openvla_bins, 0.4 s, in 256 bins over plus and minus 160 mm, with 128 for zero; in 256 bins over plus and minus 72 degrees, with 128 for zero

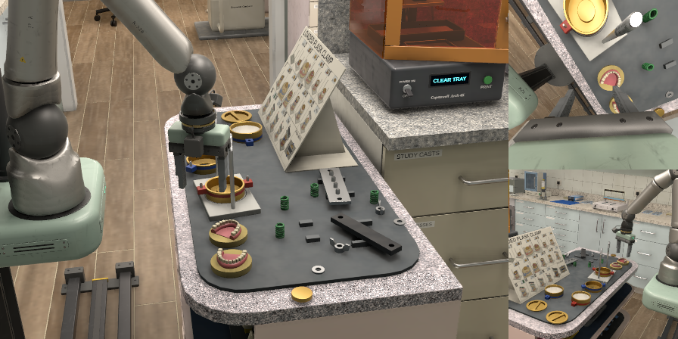R -102 27 1357, 3 90 44, 97 8 -23, 72. Base. Camera 741, -3 -90 -44

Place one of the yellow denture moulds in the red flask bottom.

159 167 76 128 124 126 167 128 128 128
